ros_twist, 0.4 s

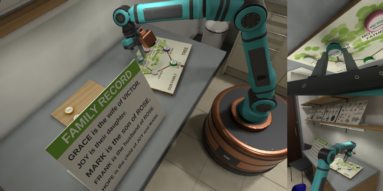R 791 -109 57, -32 35 -88, -74 -67 0, 37. Base. Camera 782 695 763, 0 -61 -79, -100 3 -2

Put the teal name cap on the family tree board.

twist: {linear: {x: 0.000, y: 0.000, z: -0.028}, angular: {x: 0.00, y: 0.00, z: 0.00}}
gripper: {position: 0.000}
cmd_vel: {linear: {x: 0.000, y: 0.000}, angular: {z: 0.000}}
